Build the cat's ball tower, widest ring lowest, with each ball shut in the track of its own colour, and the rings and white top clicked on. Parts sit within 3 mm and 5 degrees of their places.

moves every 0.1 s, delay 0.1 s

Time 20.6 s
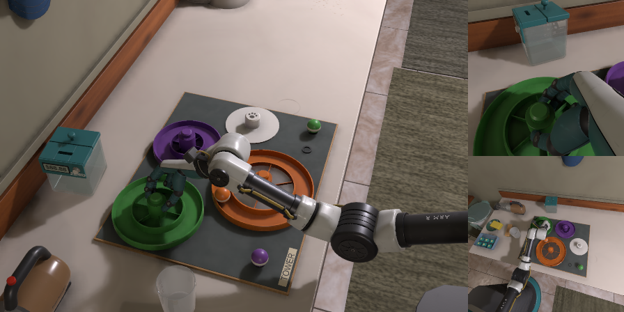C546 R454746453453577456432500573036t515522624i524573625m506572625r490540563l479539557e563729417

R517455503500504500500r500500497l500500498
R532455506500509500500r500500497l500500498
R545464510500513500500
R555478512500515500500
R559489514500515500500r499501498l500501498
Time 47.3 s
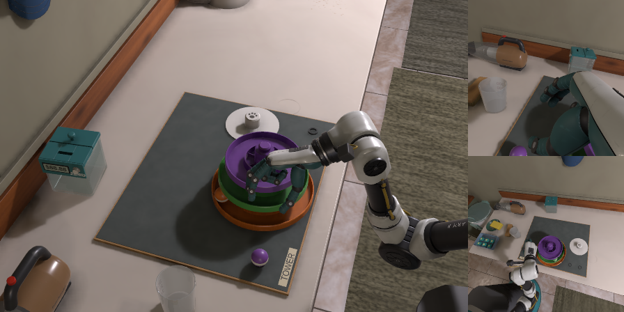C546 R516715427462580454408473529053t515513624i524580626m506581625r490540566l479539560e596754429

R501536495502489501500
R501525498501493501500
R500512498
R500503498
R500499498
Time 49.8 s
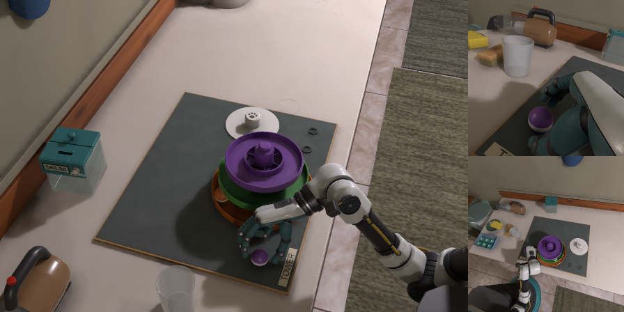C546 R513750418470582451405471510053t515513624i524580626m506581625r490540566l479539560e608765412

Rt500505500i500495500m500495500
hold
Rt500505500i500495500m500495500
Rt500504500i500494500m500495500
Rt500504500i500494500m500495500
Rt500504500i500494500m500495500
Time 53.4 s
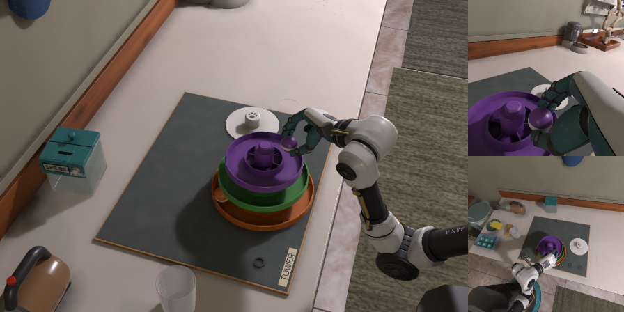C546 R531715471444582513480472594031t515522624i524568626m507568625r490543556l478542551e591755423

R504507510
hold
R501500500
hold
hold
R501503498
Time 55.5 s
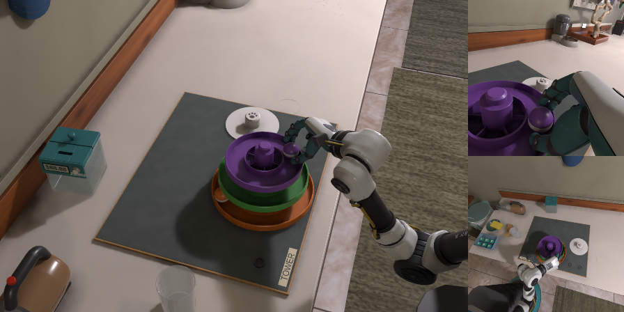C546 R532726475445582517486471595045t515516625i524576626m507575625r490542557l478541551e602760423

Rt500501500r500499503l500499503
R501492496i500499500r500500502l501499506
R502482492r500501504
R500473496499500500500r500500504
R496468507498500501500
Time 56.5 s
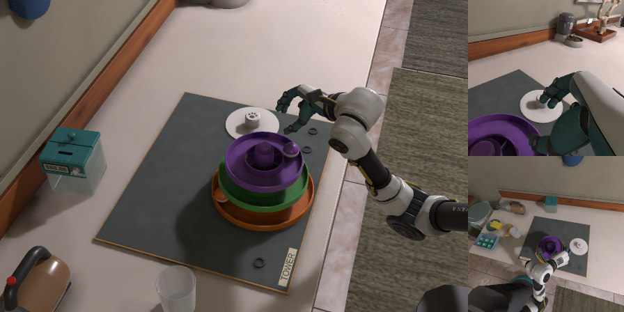C546 R528713488443582509484479596047t515516625i524577625m507578625r490540565l479539559e601747444

R483498551493498503500
R484499550493498503500
R484501552493497503500
R485508549493497503500
R486518546493498503500
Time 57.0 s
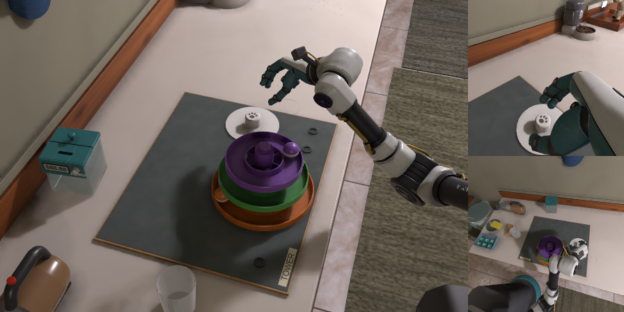C546 R519714515440580494480492598047t515516625i524577625m507578625r490540566l479539559e603733458

R489529536494499503500
R492536525496499502500
R496534513498499502500
R498528504
R500516500
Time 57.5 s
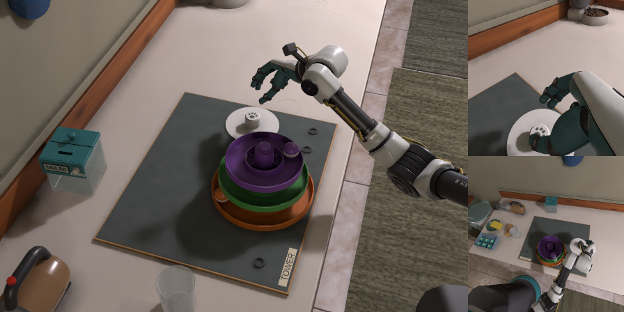C546 R514727529438577485477500597047t515516625i524577625m507578625r490540566l479539559e601728460

hold
R500500498
hold
hold
R500505498t500495500i500505500m500505500
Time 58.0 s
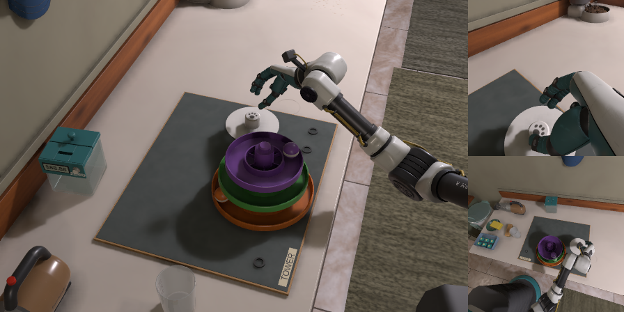C546 R514732529437577486477500597047t515516625i524577625m507578625r490540566l479539559e602730459

R499513498
R497523498
R496528498
R496527498
R497522498
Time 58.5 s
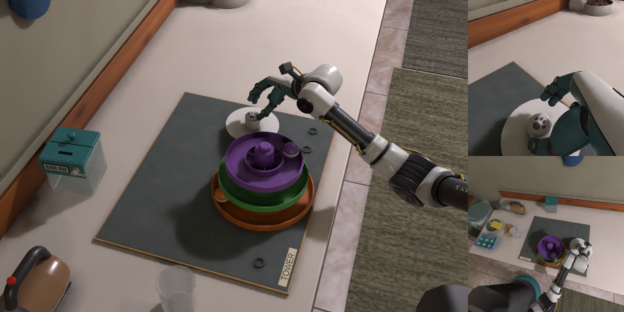C546 R513742529438577486477500597056t515511625i524582625m507582625r490540566l479539559e602733458

R497516498
R497513498
R499507498
hold
hold
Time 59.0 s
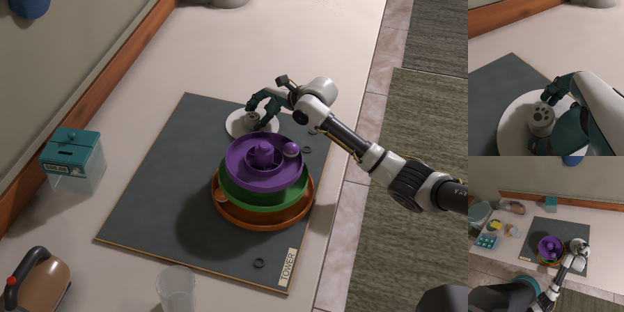C546 R511750529437577486477500597056t515511625i524582625m507582625r490540566l479539559e602736455

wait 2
Rt500506500i500495500m500495500
hold
Ri500495500m500495500
Rt500504500i500495500m500495500
Rt500504500i500495500m500495500
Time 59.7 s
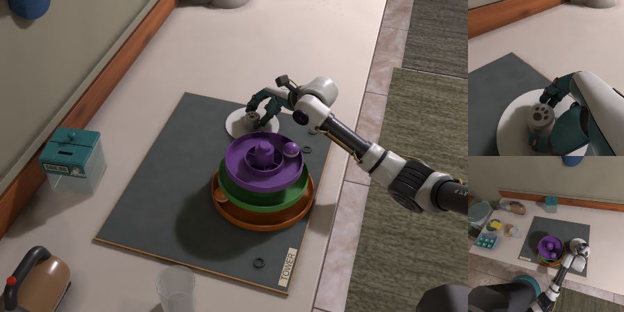C546 R511749529437577486477500597046t515517625i524577625m507577625r490540566l479539559e602736455

Rt500504500i500495500m500495500
Rt500505500i499500500m500495500
Rt500501500m500494500
Rt500508498i499495499m500496498
Rt502525493i499486497m499488495r500500498l500501498
Rt504541484i498479494m499482492r500500497l500500497
Rt505544482i498478494m499479492l501500497
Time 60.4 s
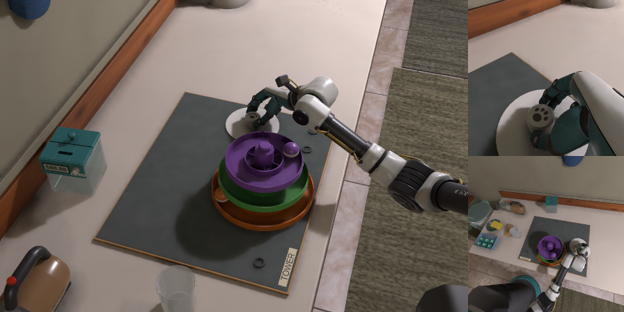C546 R511750529437577486477500597036t515521624i523572625m507571625r490540566l479539559e602736455

R500496498i498477493m499479491r500500497l501500497
R500489498r500500497
R500478498l500500498
R501463497500499500500t505543481r500500497l500500498
R502451495500498500500
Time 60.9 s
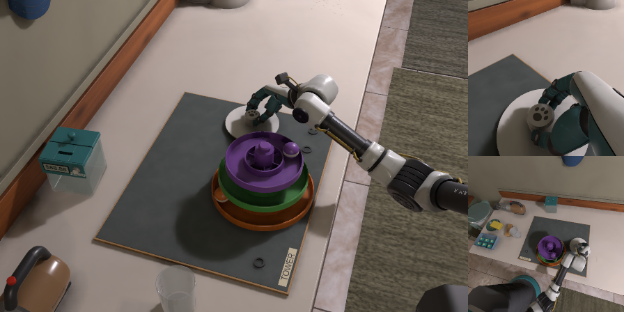C546 R511746529438577486477500597034t515522624i524572625m506571625r490540561l479539555e601735456

R502443491500498500500r500501497l500501498
R502439485500498500500
R502441477500497500500
R503445470500495500500r499501499l500501499
R504454460500494500500
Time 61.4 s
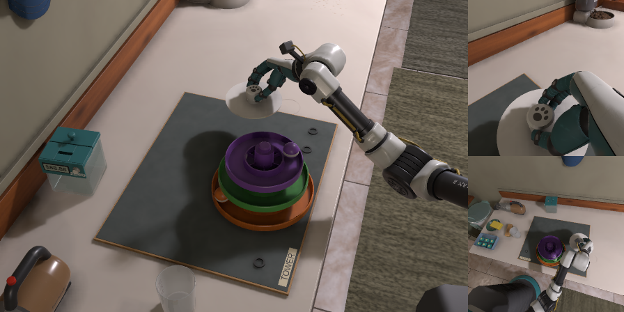C546 R512720524438577484474500597034t515523624i524572625m506571625r491541558l479540552e598728459

R505463452500493500500
R505475444500493500500r500501499l500501499
R505486440499493500500
R505494438499493499500
R505498439499493499500
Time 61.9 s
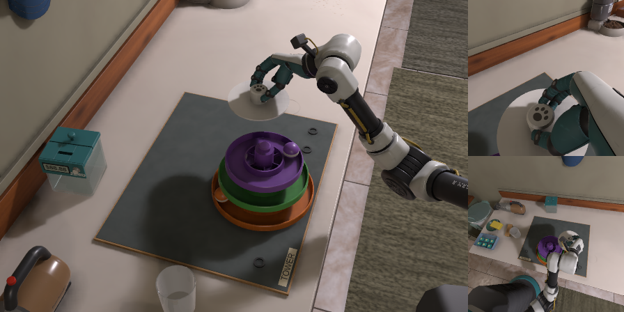C546 R514705500440577478464499593034t515523624i524572625m506571625r490542556l478542551e597729458

R505500441500494500500
R505502445500494500500
R503505459500495500500
R502508473
R501507487
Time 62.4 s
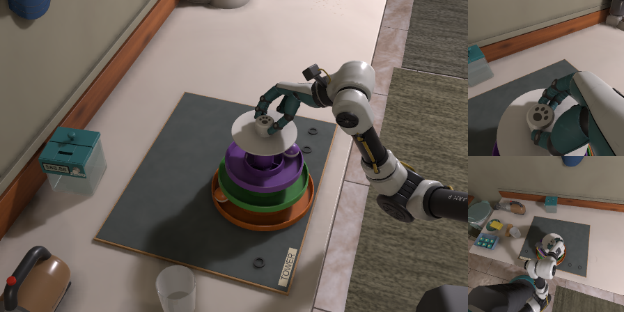C546 R517706474442577472456499590034t515523624i524572625m506571625r490542556l478542551e594738449

R501502495499499500500
Rt506542482r500501499
hold
hold
R500503497
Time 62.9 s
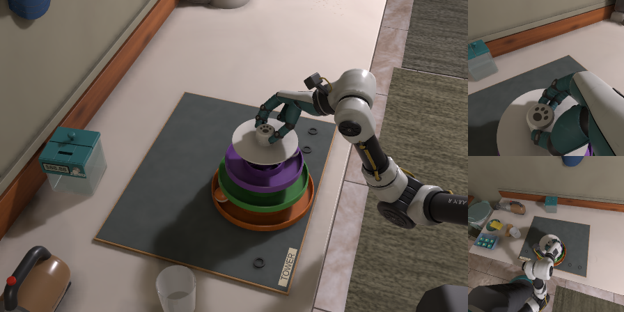C546 R517708471443577471455500589034t515523624i524572625m506571625r490543556l478542551e595740447

R500508496
R500511497
R500509498
R501510499
R501511499
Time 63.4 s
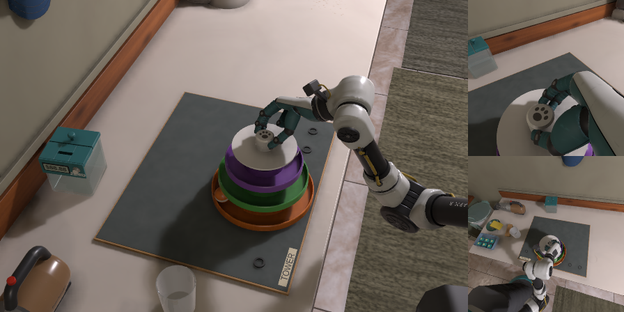C546 R517712470443577471455500589034t515523624i524572625m506571625r490543556l478542551e597743446

R500513498
R500517498
R499517498
R498514498
R498507498
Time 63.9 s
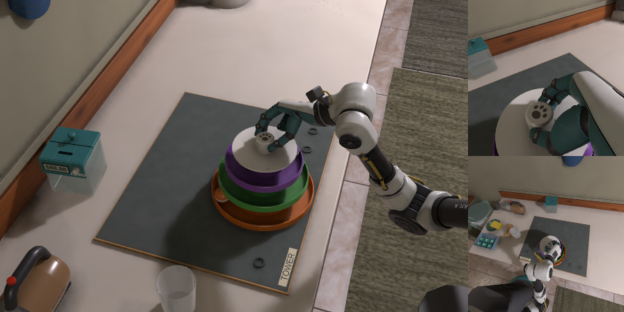C546 R517714470441575472455498589034t518524624i525573625m506571625r490543556l478542551e601745446

R498499498
R498495498
R498493498
R499493498
hold
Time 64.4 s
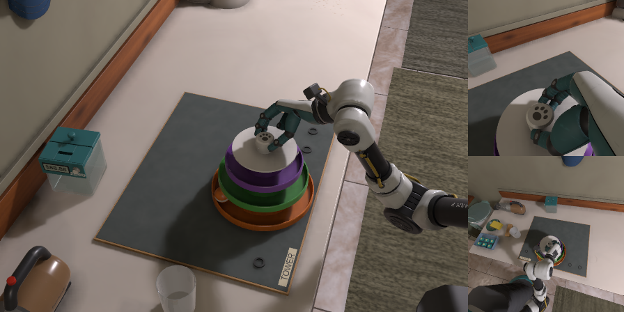C546 R517714470443577471454500589034t516523624i524572625m505571625r490543556l478542551e599744446

Rt506543481m500479492
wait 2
R500497498t503523493i498488497m500489496
R500498498t500500499i500499500m500499500
R500499498t500498500i500502500m500502500
R500497498t500496500i500504500m500504500
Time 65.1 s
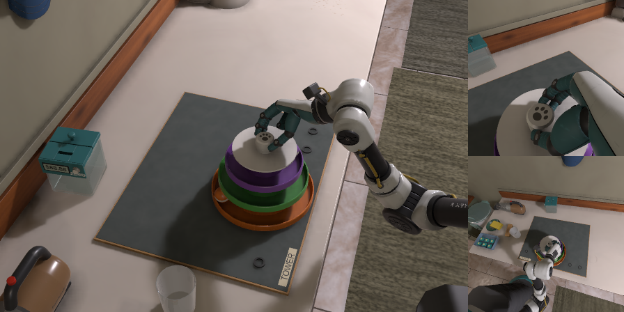C546 R517713470443577471455500589035t515522624i524573625m505571625r490543556l478542551e598744446

R500490497t500489500i500510500m500511500r500499502l500499501
R501480499t500478499i500523499m501525499r500498506l501497503
R506469505t500473500i500529499m501531500r500499504l501498505
R514462513t500477499m501523500r500498504
R524465521r500499505l500500502
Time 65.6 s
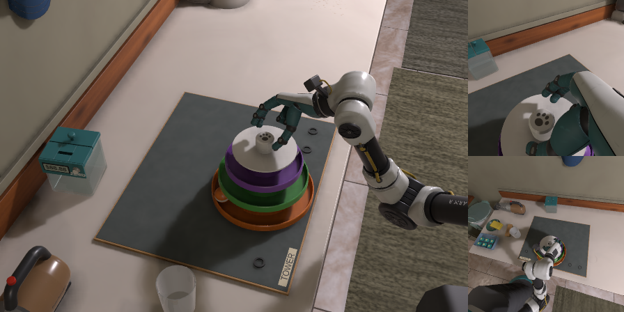C546 R517707471443577471455500589081t515500624i524596625m506596625r490541560l479539554e596740448

R531473527m500502500l500500503
R528481525r500501503l500500503
R521486517r500500502
R510492507l500500502
hold
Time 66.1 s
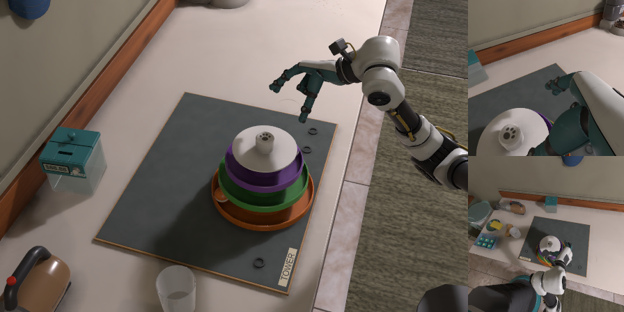C546 R529696483443577471455500589096t515488623i524606624m506606626r490541565l478539558e617724468

R499498498
hold
hold
hold
hold
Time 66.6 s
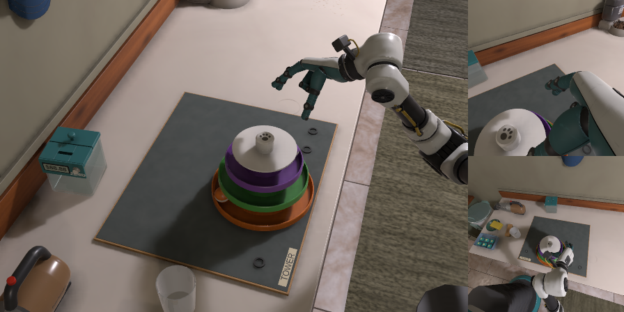C546 R530695483443577471455500589096t515488623i524606624m506606626r490540566l478539559e620722469

hold
hold
hold
hold
hold
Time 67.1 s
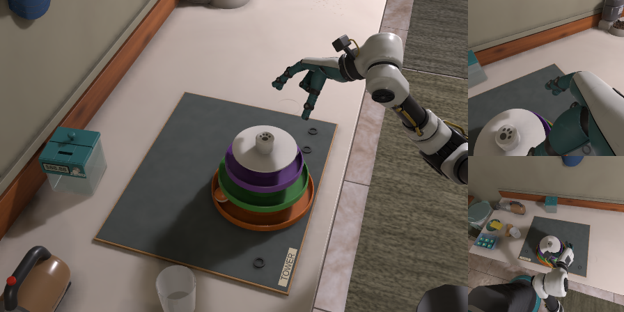C546 R530695483443577471455500589096t515488623i524606624m506606626r490540566l478539559e620722469

hold
hold
hold
hold
hold
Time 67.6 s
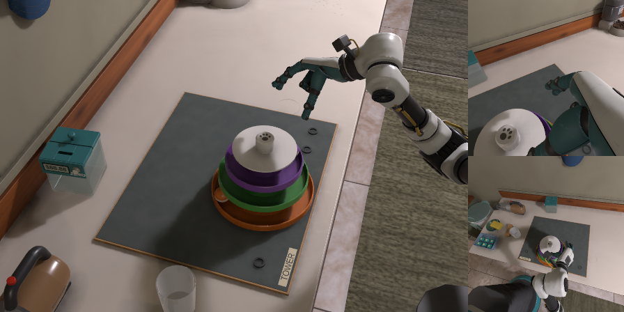C546 R530695483443577471455500589096t515488623i524606624m506606626r490540566l478539559e620722469

done
